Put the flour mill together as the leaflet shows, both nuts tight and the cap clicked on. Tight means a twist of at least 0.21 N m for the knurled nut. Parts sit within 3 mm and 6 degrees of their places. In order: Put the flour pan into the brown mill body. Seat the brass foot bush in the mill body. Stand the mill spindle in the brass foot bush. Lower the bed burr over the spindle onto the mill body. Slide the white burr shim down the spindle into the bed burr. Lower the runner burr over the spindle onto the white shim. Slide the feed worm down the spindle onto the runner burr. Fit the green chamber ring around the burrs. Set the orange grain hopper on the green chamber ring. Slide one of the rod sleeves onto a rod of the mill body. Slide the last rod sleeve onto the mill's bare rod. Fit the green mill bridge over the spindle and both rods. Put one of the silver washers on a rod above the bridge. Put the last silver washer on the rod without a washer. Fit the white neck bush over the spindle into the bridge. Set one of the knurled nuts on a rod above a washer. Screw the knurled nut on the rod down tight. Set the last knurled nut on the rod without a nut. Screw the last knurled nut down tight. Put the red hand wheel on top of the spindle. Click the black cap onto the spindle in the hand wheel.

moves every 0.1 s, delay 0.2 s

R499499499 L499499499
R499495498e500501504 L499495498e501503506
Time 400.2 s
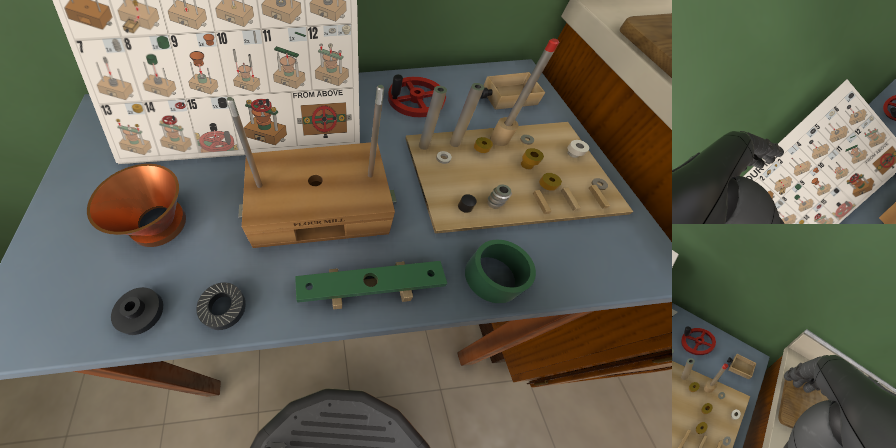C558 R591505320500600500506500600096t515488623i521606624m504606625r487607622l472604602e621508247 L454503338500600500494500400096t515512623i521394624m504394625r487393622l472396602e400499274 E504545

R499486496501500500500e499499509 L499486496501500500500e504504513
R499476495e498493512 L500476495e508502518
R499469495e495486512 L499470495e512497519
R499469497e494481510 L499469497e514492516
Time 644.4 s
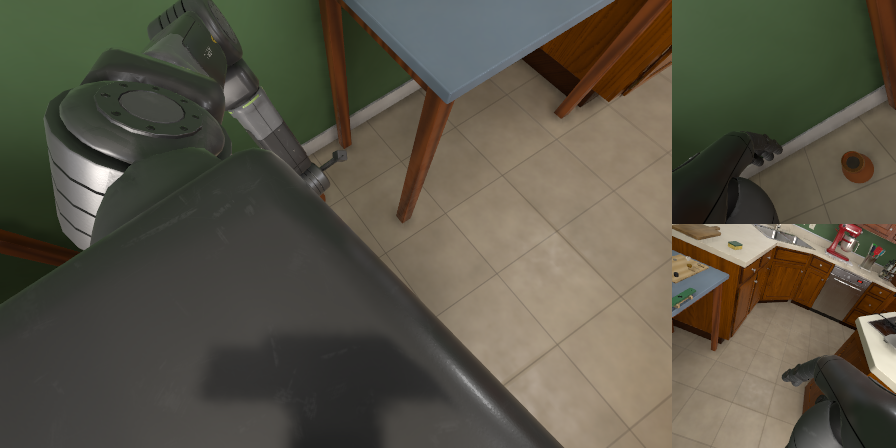C570 R614535257488597523590500544096t515488623i523603625m507606626r490540566l478539560e608519162 L459698343500600500565500424096t515516621i521391622m504390624r488390620l472393600e446584346 E549566

L506550477500497500500
L505542480500498500500
L504535483
L503525488500499500500
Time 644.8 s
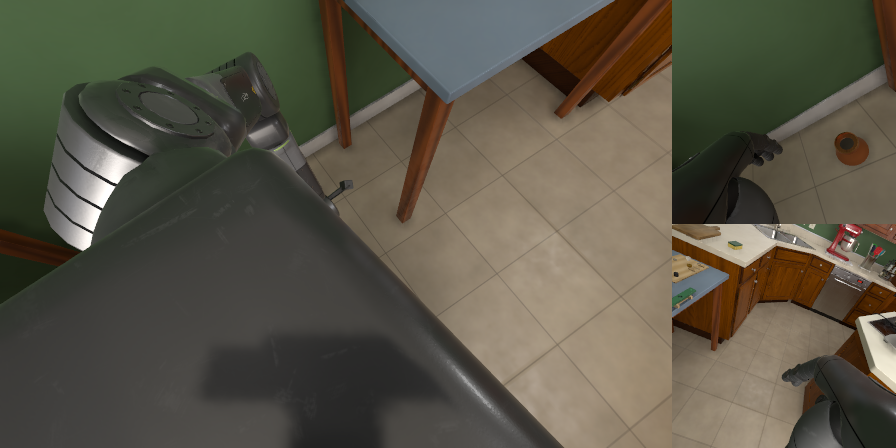C570 R614535257488597523590500544096t515488623i523603625m507606626r490540566l478539560e608519162 L461716335500600500568500427096t515516621i522391622m504390624r488390620l472393600e454597339 E549566

L502516492500499500500
L501508496
hold
L500500500
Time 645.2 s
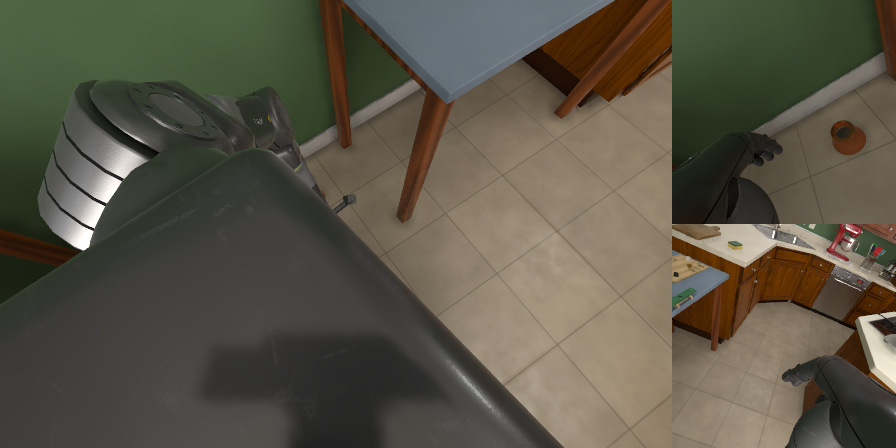C570 R614535257488597523590500544096t515488623i523603625m507606626r490540566l478539560e608519162 L462725331500600500569500428096t515516621i522391622m504390624r488390620l472393600e458606332 E549566

hold
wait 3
L498500501
hold
hold
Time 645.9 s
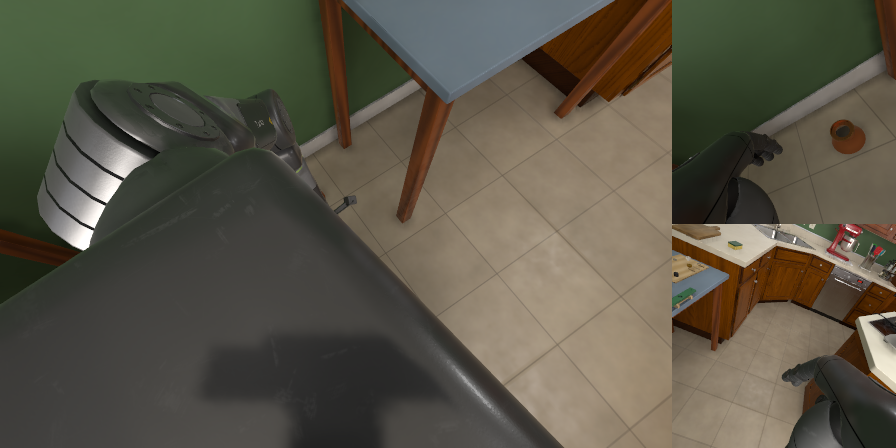C570 R614535257488597523590500544096t515488623i523603625m507606626r490540566l478539560e608519162 L462725331500600500569500428096t515516621i522391622m504390624r488390620l472393600e459606331 E549566

hold
hold
B502506499
B506517496
B510531493
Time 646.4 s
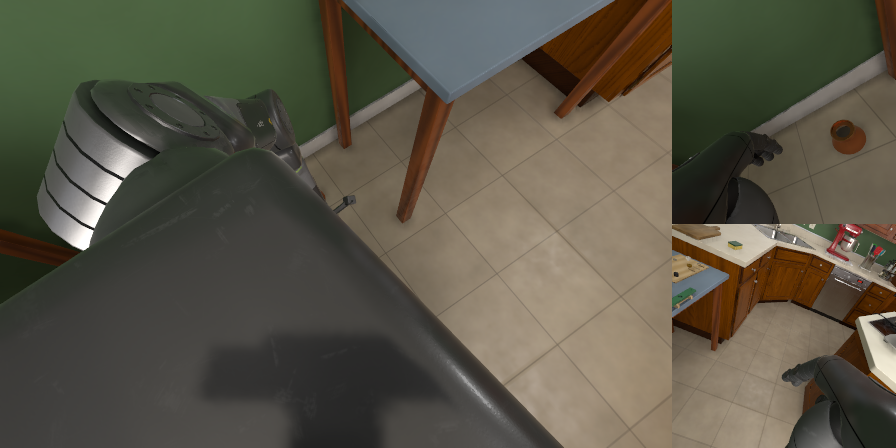C570 R614535257488597523590500544096t515488623i523603625m507606626r490540566l478539560e608519163 L462725331500600500569500428096t515516621i521391622m504390624r488390620l472393600e458606331 E549566

B514542491
B517552489
B519559487
B520563486
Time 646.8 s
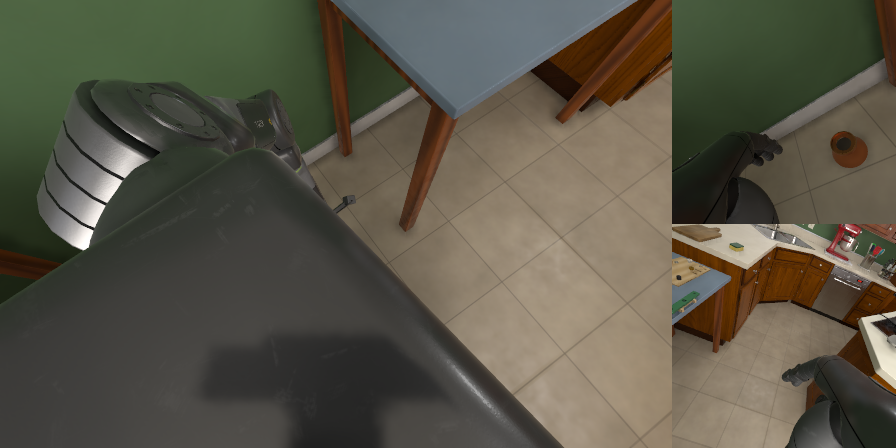C570 R614535258488597523590500544096t515488623i523603625m507606626r490540566l478539560e609518161 L461725332500600500569500428096t515516621i521391622m504390624r488390620l472393600e459607329 E549566

B521564486
B521563486
B519558487
B518552488
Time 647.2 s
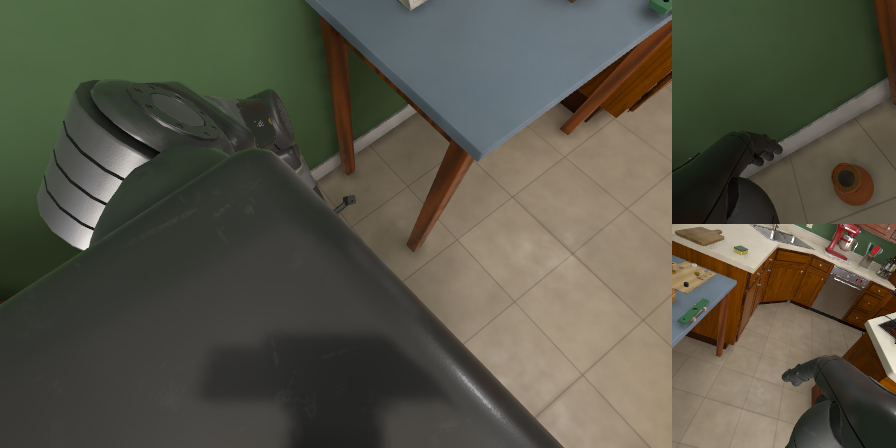C570 R614535257489597523590500544096t515488623i523603625m507606626r490540566l478539560e610519160 L462726331500600500569500428096t515516621i522391622m504390624r488390620l472393600e460606328 E549566

B514542491
B510531493
B506519496
hold
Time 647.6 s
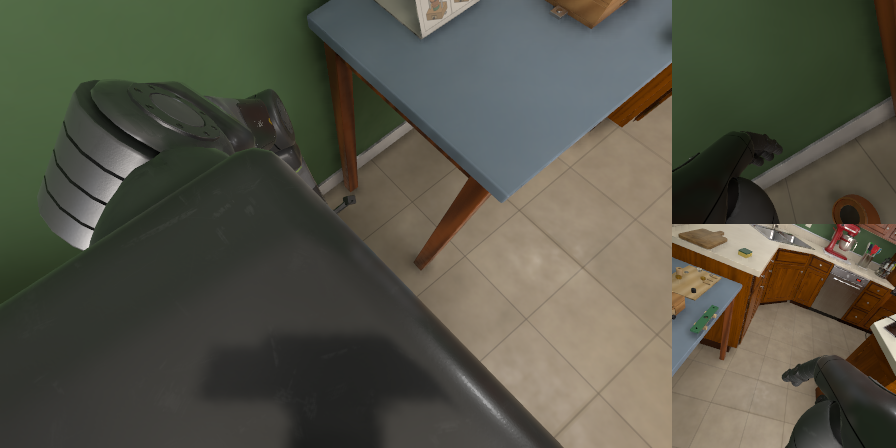C570 R614535257489597523590500545096t515488623i523603625m507606626r490540566l478539560e609519159 L462726330500600500569500428096t515516621i522391622m504390624r488390620l472393600e460606328 E549566

hold
hold
hold
hold
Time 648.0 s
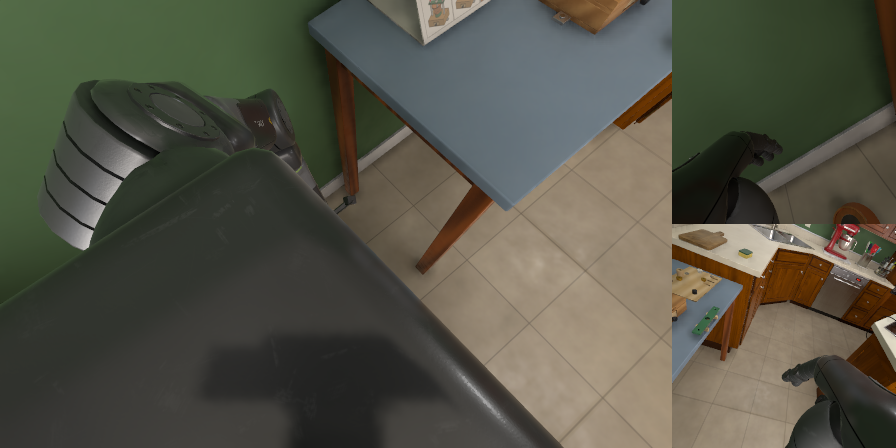C570 R614535257488597523590500544096t515488623i523603625m507606626r490540566l478539560e608519162 L462725331500600500569500428096t515516621i522391622m504390624r488390620l472393600e458606331 E549566

hold
hold
hold
hold
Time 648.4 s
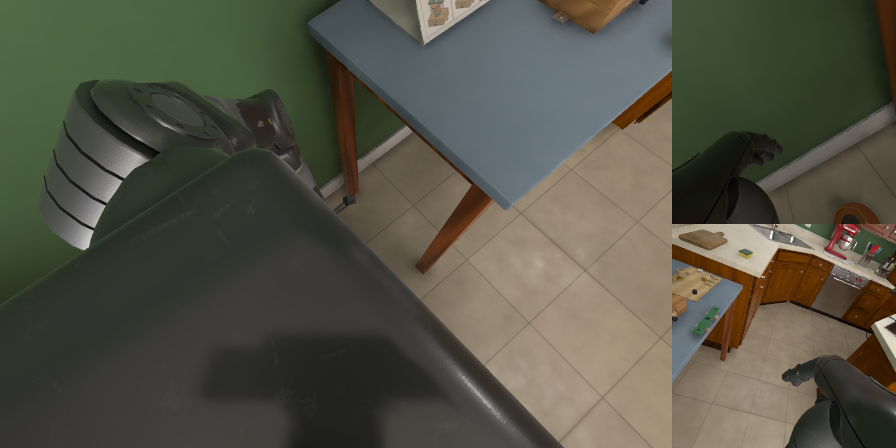C570 R614535257488597523590500544096t515488623i523603625m507606626r490540566l478539560e608519162 L462726331500600500569500428096t515516621i522391622m504390624r488390620l472393600e459606331 E549566

R500502500e502505502 L499502500
R500507501e506515505 L499507499e497508500
R501515501e510526508 L498513498e495516501
R502521501499500501500e512534510 L499519499e494522503
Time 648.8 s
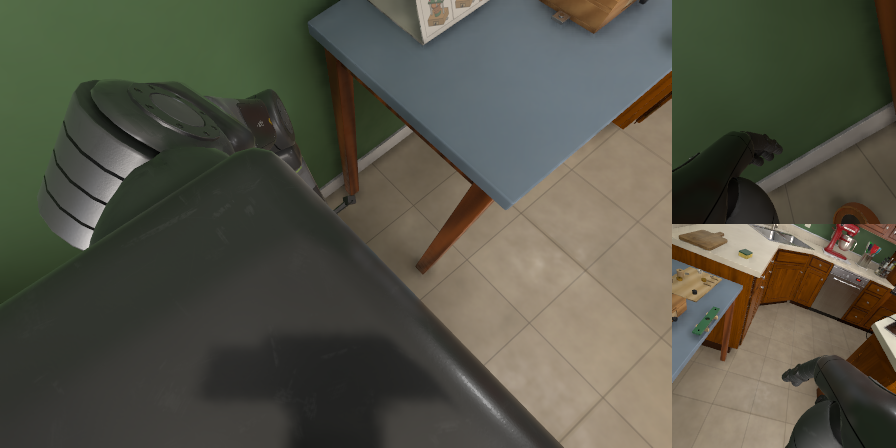C570 R614535257489597523590500545096t515488623i523603625m507606626r490540566l478539560e608518162 L462726331500600500569500428096t515516621i522391622m504390624r488390620l472393600e458606331 E549566

R502527501e513539511 L499525499499500501500e496527503
R501531502e513541510 L499530499e498531501
R500530501e512540509 L499530499e499531501
R500527500e511536508 L499526499e498529504
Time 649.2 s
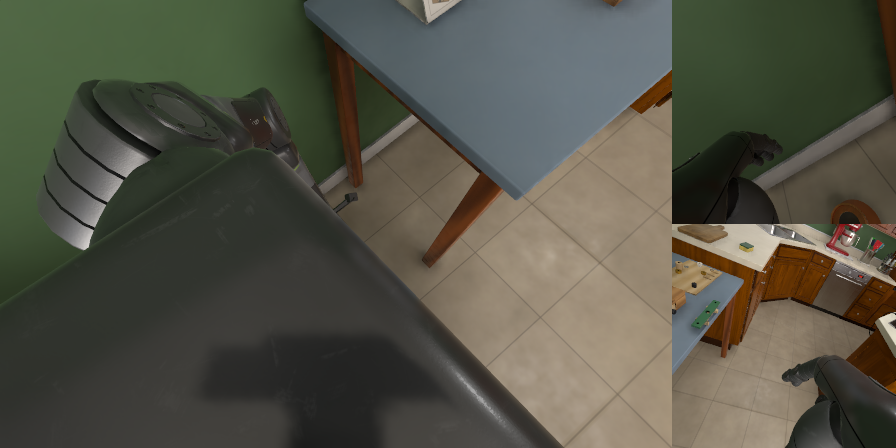C571 R611536254488597522589501545096t515488623i523603625m507606626r490540566l478539560e609524163 L456726326499600499569500428096t515516621i522391622m504390624r488390620l472393600e452607327 E549566

R500523500e510534509 L499523499e498527506
R500525500e511534510 L499524499e498527506
R500523501e511533510 L499523500e498526507
R500524501e511533510 L500523500500500500500e498527507
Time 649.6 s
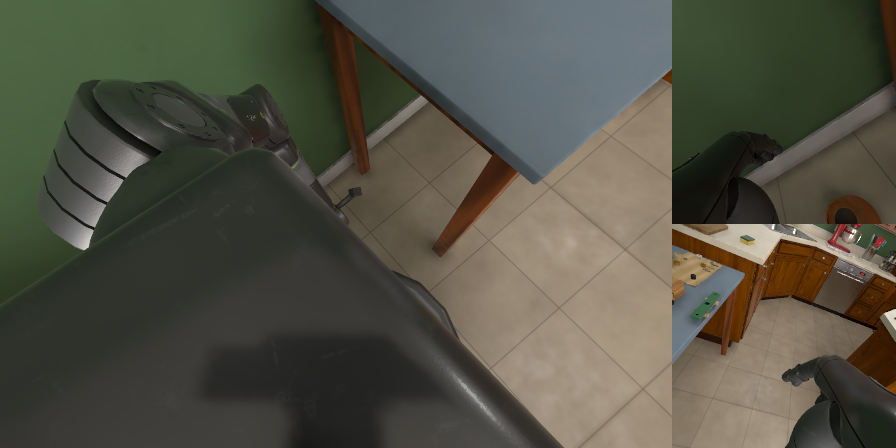C572 R606534251488597522589501545096t515488623i523603625m507606626r490540566l478539560e609527162 L451724321499600499570500428096t515516621i521391622m504390624r488390620l472393600e446607324 E549566

R499522500e510531511 L500522500e497526508
R499523500499500501500e511533511 L500524500e498528507
R499523499e511533512 L499524499e499528508
R500524500e512534513 L499524500e501528509
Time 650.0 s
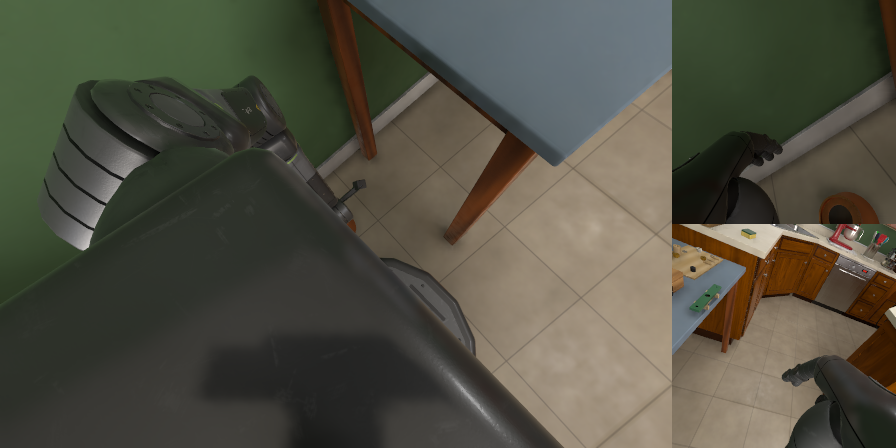C572 R601532247487597522589501546096t515488623i523603625m507606626r490540566l478539560e608527162 L444721315499600499570500429096t515516621i522391622m504390624r488390620l472393600e439605321 E549566

R499523499e512534513 L499523500e503527511
R499522499e512533514 L500522500e506527513
R498521499e512533514 L501522499e509527515
R499521499e512533516 L501522500e511527516
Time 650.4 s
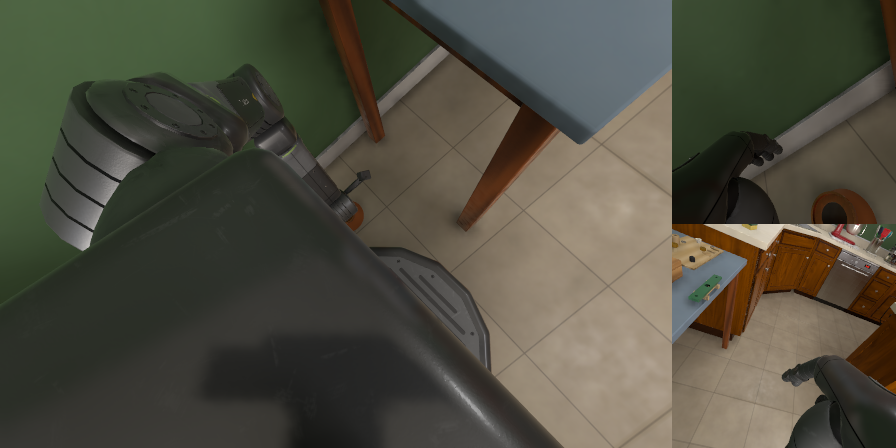C571 R595528242486597521588502547096t515488623i523603625m507606626r490540566l478539560e607527162 L437717309499600499571500430096t515516621i521391622m504390624r488390620l472393600e433602318 E549566

R498521499e512532516 L501522502e513528516
R498520498501500499500e510529512 L501522502e513527517
R497517498e508524509 L502519502e512527518
R498511497e506518508 L502514502501500499500e509524519
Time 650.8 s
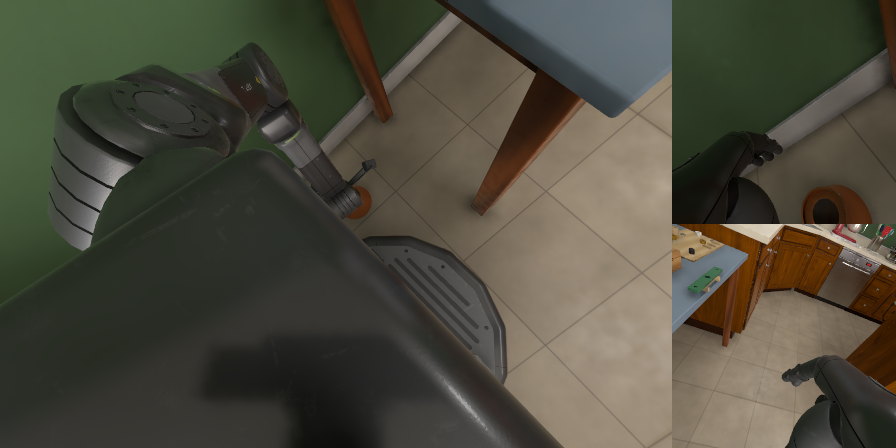C570 R589523238486597521587502549096t515488623i523603625m507606626r490540566l478539560e607523163 L431712303499600499572500431096t515516621i522391622m504390624r488390620l472393600e430597316 E549566

R497504497e503509506 L503507503e506514514
R497499497 L502501503501500499500e503505507
R497497498501500499500 Le502500501
hold
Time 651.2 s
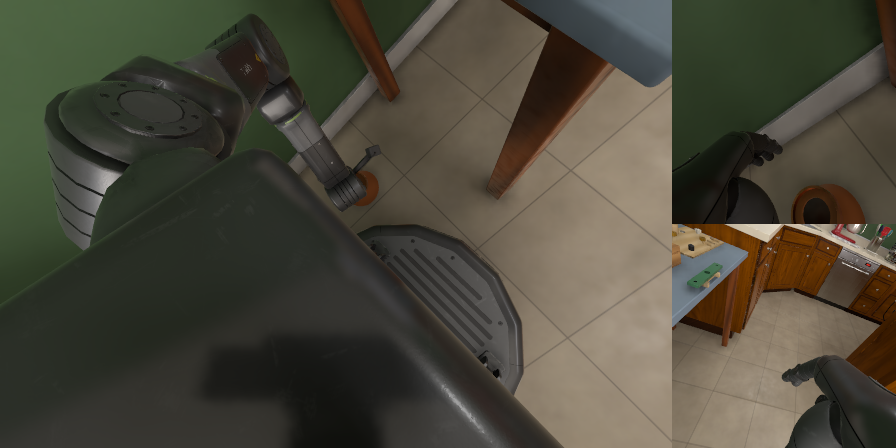C568 R583513234487597522586501550096t515488623i523603625m507606626r490540566l478539560e605517163 L426704297500600500574500432096t515516621i522391622m504390624r488390620l472393600e426593317 E549566

R500502500500500500500
hold
R500500500 L499501499t501499501i500501501m500501501r500501500l500500501
L498506498500497500500t501496501m500502500
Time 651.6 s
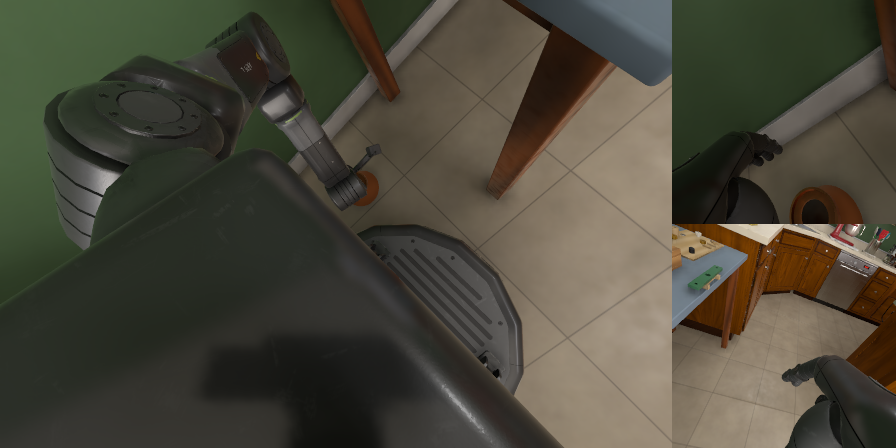C568 R583514234487597522587500550096t515488623i523603625m507606626r490540566l478539560e605518163 L426705297500600500574500432096t515516621i522391622m504390624r488390620l472393600e427593317 E549566

L497514496500493500500t500499501
L496522494500488500500
L495526494500486500500
L495528493500485500500
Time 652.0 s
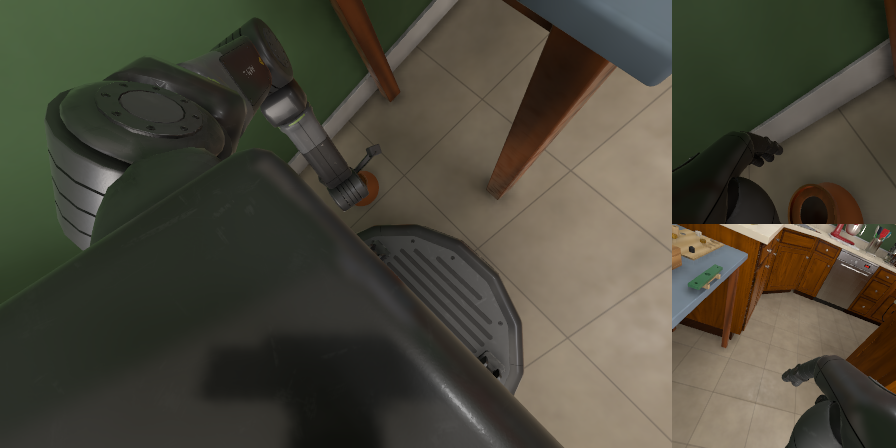C568 R583514234487597522587500550096t515488623i523603625m507606626r490540566l478539560e605518163 L425708297500600500577500436096t515514622i521392623m504392624r488391620l472393601e427595316 E549566

L496527494500486500500t500497501i500503501m500500501r500502501l500502502
L497524496500490500500t500496501i500502501m500499500r500503501l500503502
L498521498500494500500t500491502i500504501m500501500
L499518499t500499500i499500500m499500500
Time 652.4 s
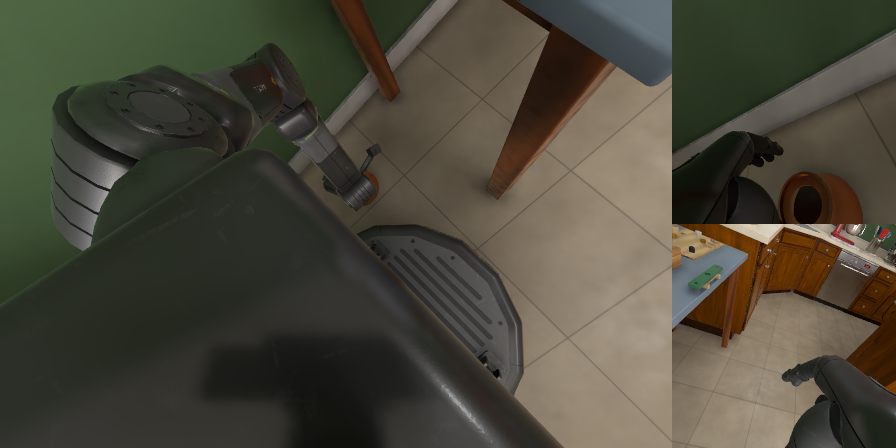C568 R583514234487597522587500550096t515488623i523603625m507606626r490540566l478539560e605518163 L424720294500600500588500453096t515512623i521394624m504392624r488393621l472396602e430602308 E549566

L499517499500499500500t500497501i500501500m500501500
L500518500t500504499i500499500m500502501
L500518500
L500516500
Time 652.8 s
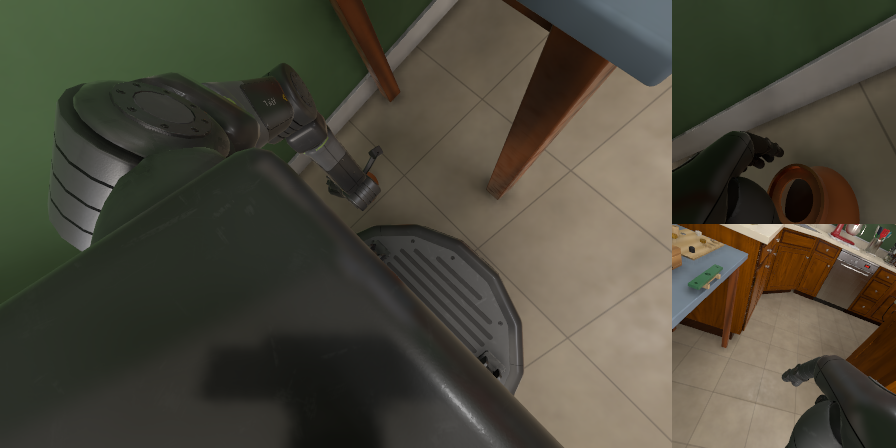C568 R583514234487597522587500550096t515488623i523603625m507606626r490540566l478539560e605518163 L423727294500600500589500455096t515509624i521395624m504393624r488394621l472396603e433607302 E549566

L500513500t500501500
L500508499
L500504499
hold
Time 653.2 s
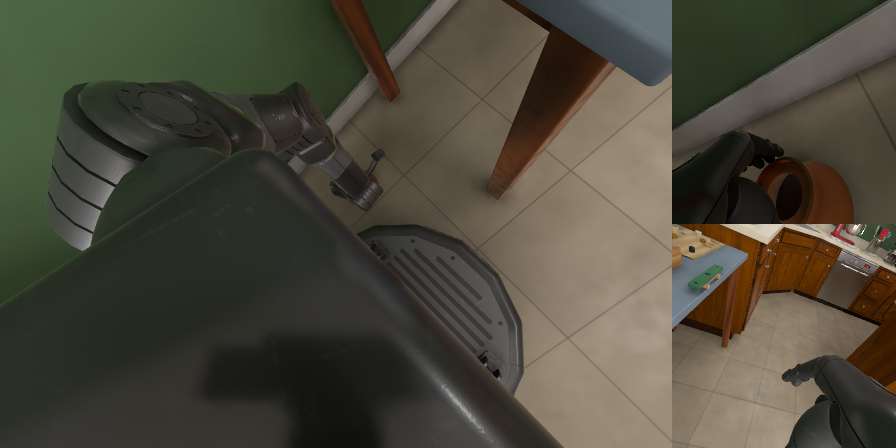C568 R583514234487597522587500550096t515488623i523603625m507606626r490540566l478539560e605518163 L423732294500600500589500455096t515512623i521395624m504394625r488394621l472396603e436610297 E549566

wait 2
Lt500496501i500505501m500506500r500506500l500504502
hold
Li500504500m500506500r500505500l500501501
Lt500494500i500505500m500506500r500506500l500498499
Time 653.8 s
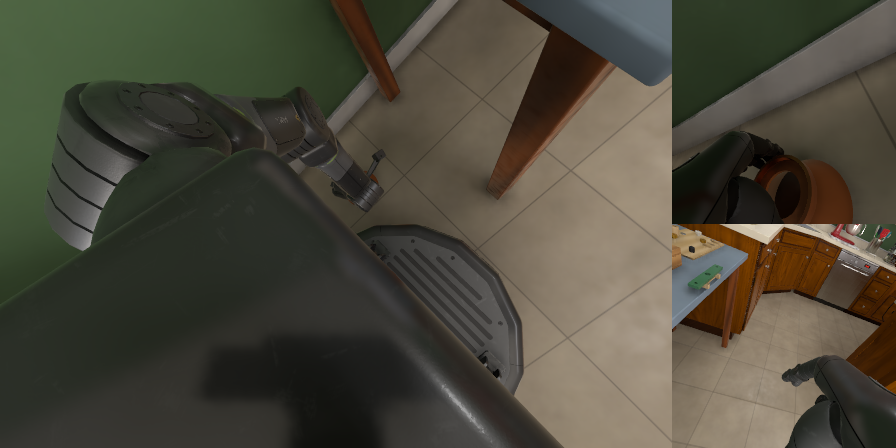C568 R583514234487597522587500550096t515488623i523603625m507606626r490540566l478539560e605518163 L423733294500600500589500455096t515511624i521396625m504396625r488396621l472398603e436611296 E549566

Li500505500m500506500r500506500
Lt500495500i500505500m500506500r500506500l501504502
Lt500495500i500505500m500505500r500506500l500504502
Lt500494500i500505500m500505500r500506500l500504502
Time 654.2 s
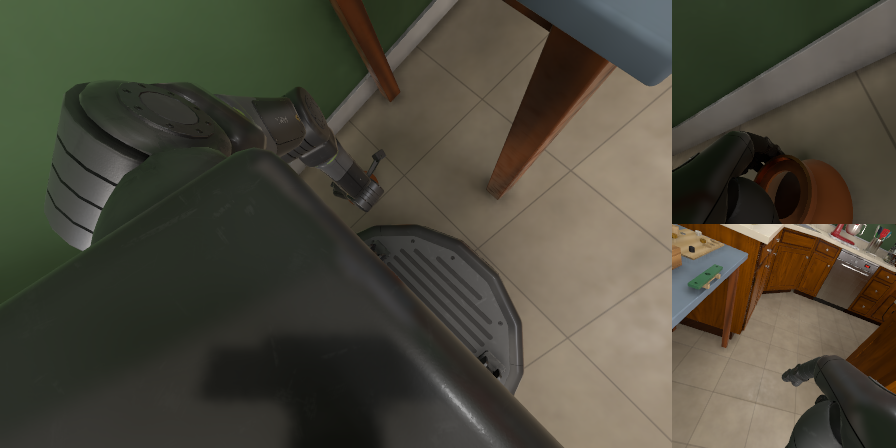C568 R583514234487597522587500550096t515488623i523603625m507606626r490540566l478539560e605518163 L423733294500600500589500455083t515503624i521405625m504405625r488405621l472399604e436611296 E549566

Lt500495500i500505500m500505500r500506500l500504502
Lt500495500i500501500m500505500r500505500l500504502
L500499500t499500500m500505500r500505500l500504502
Lt500496500i500503500m500501500l500507502
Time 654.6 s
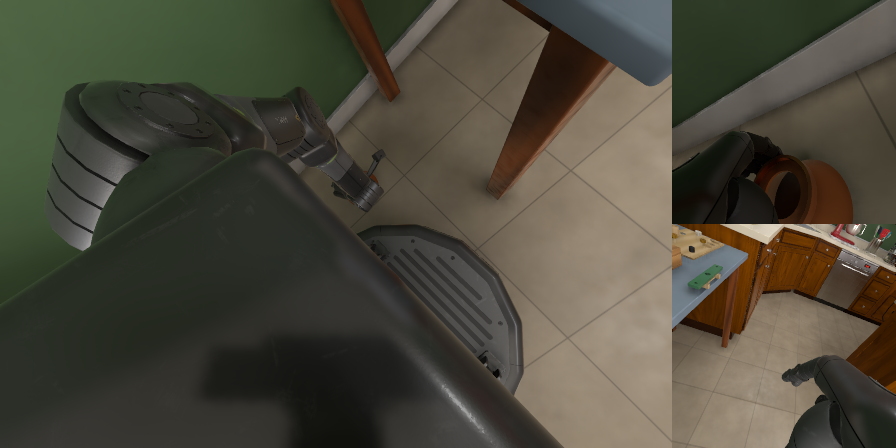C568 R583514234487597522587500550096t515488623i523603625m507606626r490540566l478539560e605518163 L423733294500600500589500455072t515497624i521409625m504411625r488412621l472405607e436611296 E549566

Lt500488500i500508500m500501500l500507501
Lt501479500i500511501m500503500l500504500
Lt501478499i500511500m500505499r500503500l500499499
Lt501478499i499513500m500507500l499498498
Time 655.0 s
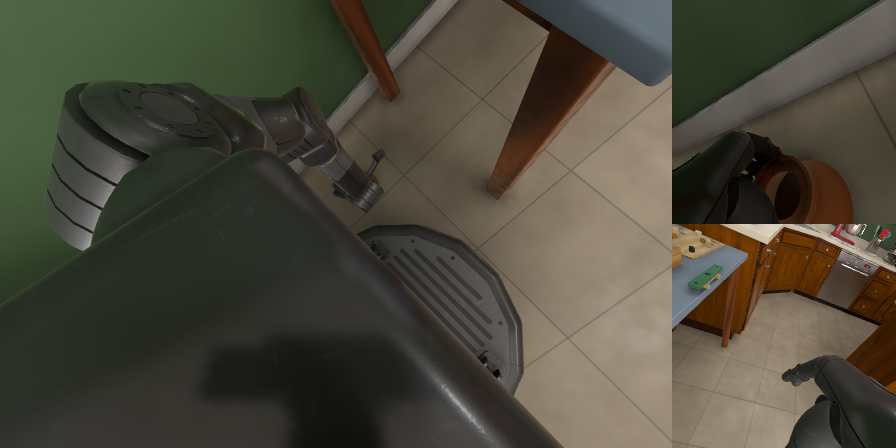C568 R583514234487597522587500550096t515488623i523603625m507606626r490540566l478539560e605518163 L423733294500600500589500455070t515496624i521411625m504412625r488416621l473416611e436611296 E549566

Li499514500l499498498
Lr500503500
Lm500506499
hold
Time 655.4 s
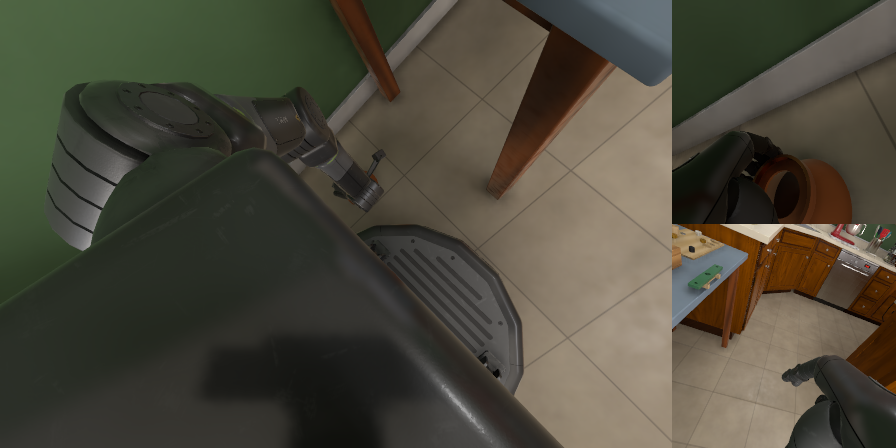C568 R583514234487597522587500550096t515488623i523603625m507606626r490540566l478539560e605518163 L423733294500600500589500455067t516494624i521411625m504413625r488416621l473416610e436611296 E549566

hold
hold
L500498499
hold
hold
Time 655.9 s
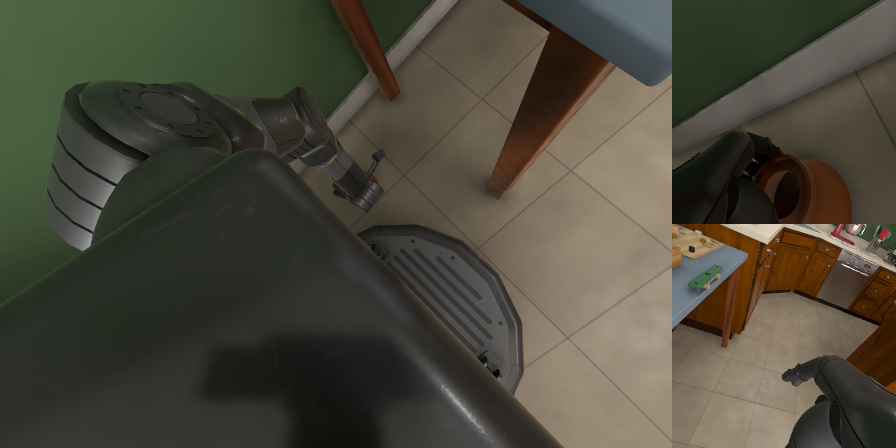C568 R583514234487597522587500550096t515488623i523603625m507606626r490540566l478539560e605518163 L423733294500600500589500455067t516494624i521411625m504413625r487416622l472416609e436611296 E549566

hold
L499493501t499479499r501503500
L500487501
L500481501
L501478499
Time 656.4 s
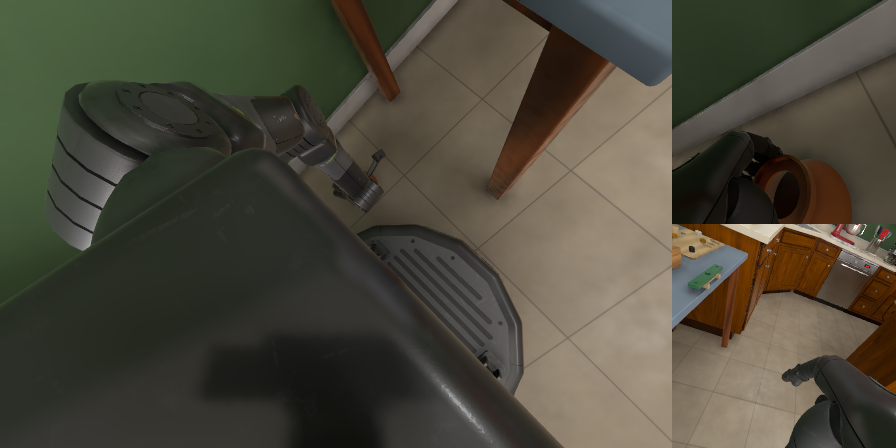C568 R583514234487597522587500550096t515488623i523603625m507606626r490540566l478539560e605518163 L423731294500600500589500455067t515495624i521411625m504413625r488416622l472416609e435609299 E549566

L499477499
L500477500
L500478500
L500478500e495488516
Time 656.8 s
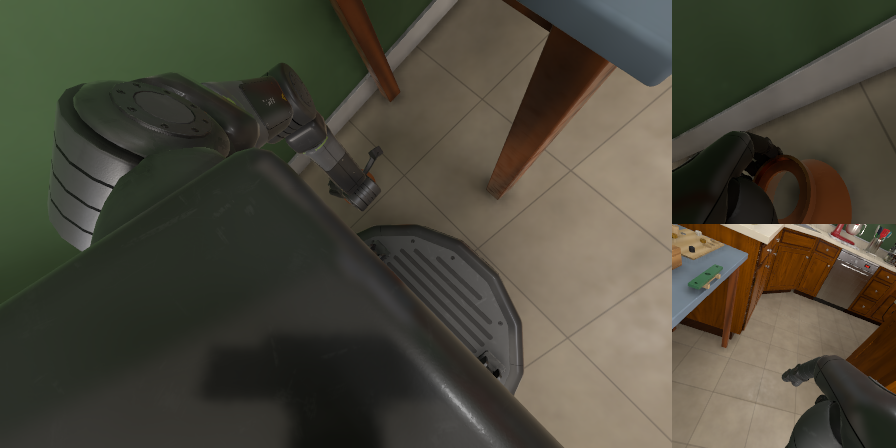C568 R583514234487597522587500550096t515488623i523603625m507606626r490540566l478539560e605518163 L423723294500600500589500455067t515495624i521411625m504413625r488416622l472416609e431604305 E549566

L500481500
L499484500
L500490500
hold
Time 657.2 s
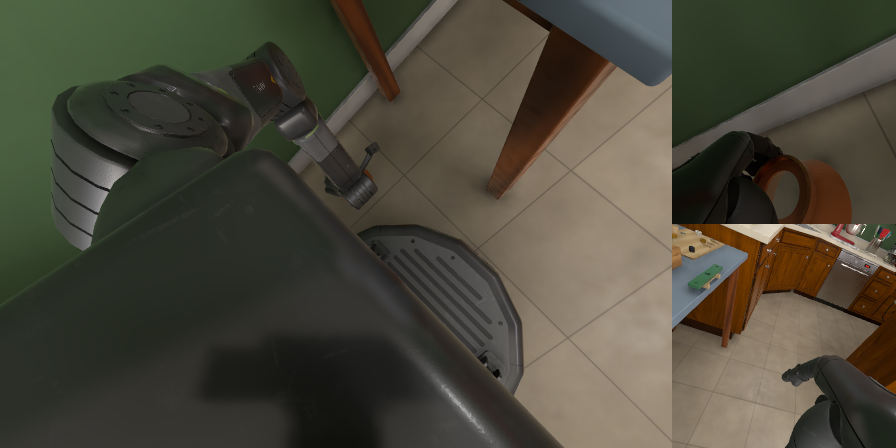C568 R583514234487597522587500550096t515488623i523603625m507606626r490540566l478539560e605518163 L423716294500600500589500455067t515495624i521411625m504413625r488416622l472416609e429600310 E549566

hold
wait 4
L499500500
hold
hold
